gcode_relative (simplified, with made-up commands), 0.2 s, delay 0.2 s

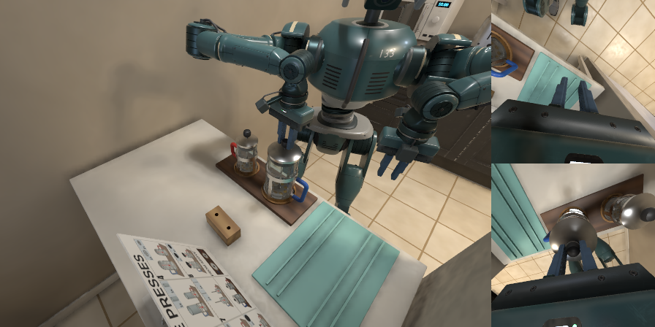R 362 -137 1033, 1 0 -100, -50 -87 0, 25. L 348 141 1000, -1 0 -100, 4 100 0, 22. Base. Camera 873 -52 1424, -67 -28 -68, -38 93 0

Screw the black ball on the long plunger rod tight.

T1 G91 G1 X-0.8 Y0.0 Z-0.1 A0.0 B-0.4 C-22.0 S36.4
